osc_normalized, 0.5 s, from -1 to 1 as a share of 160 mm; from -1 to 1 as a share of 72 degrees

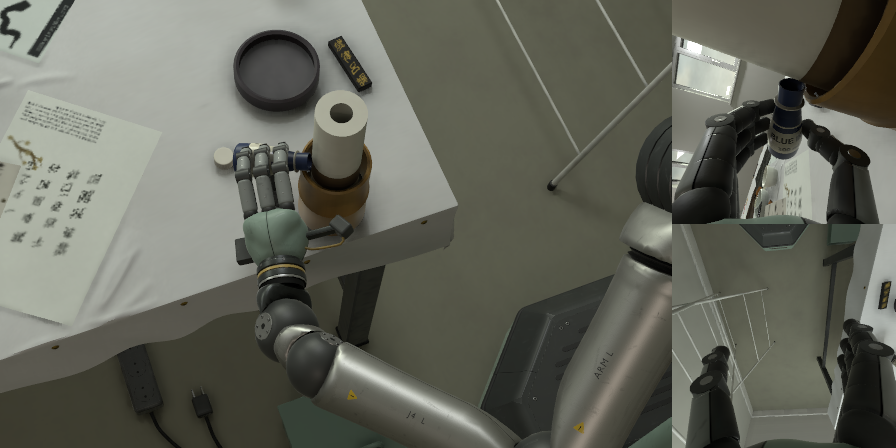R 559 23 1086, 0 0 -100, 0 100 0, 126, tips 0 -75 145, 23 74 147, 0 74 147, -23 74 147. L 380 584 893, 97 -25 -8, -14 -24 -96, 32, tips 0 28 145, 23 -17 146, 0 -22 146, -23 -25 147. Camera -210 783 2094, 37 -19 -91, -36 -93 5

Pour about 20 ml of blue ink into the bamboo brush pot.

[0.000, 0.000, 0.000, 0.000, 0.000, 0.000, -1.00, 0.000, 0.000, 0.000, 0.000, 0.000, 0.000, 0.000, 0.000, 0.000, 0.000, 0.000, 0.000, 0.000, 0.000, 0.000, 0.000, 0.000, 0.000, 0.72, 0.000, 0.000, 0.000, 0.000, 0.000, 0.000, 0.000, 0.000, 0.000, 0.000, 0.000, 0.000]
